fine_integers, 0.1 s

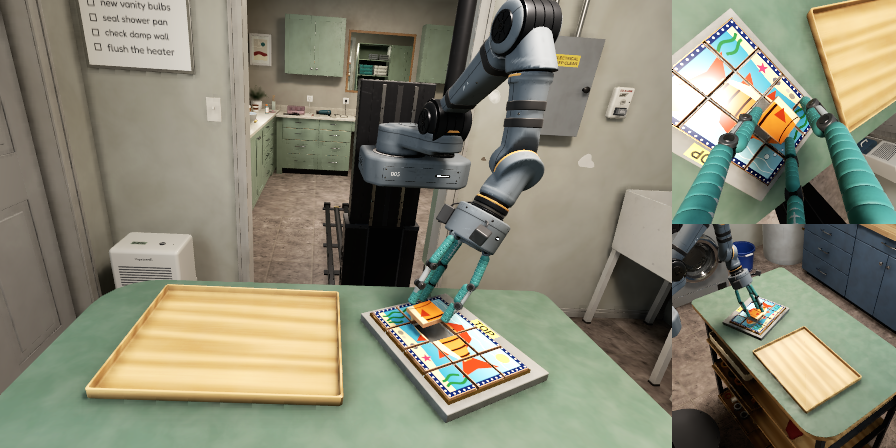R 529 -12 84, 16 -45 -88, 32 -82 48, 66. Base. Camera 1117 -240 475, -93 6 -37, 4 100 6
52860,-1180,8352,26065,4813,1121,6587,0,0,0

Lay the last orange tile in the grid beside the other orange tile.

53411,156,7348,26137,5155,1231,6294,-1,4,0
